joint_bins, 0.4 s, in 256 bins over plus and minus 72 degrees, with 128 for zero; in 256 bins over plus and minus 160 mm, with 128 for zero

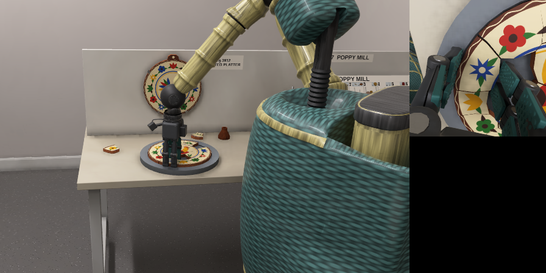R joints 142 17 23 119 -46 -38 18, 637 -133 38, 0 0 -100, 51 -86 0, 49. Torso joints 486. Base. Camera -399 946 711, 59 -72 -36, -76 -65 4

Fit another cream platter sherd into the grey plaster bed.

128 128 128 128 128 128 128 145 128 128 128 128
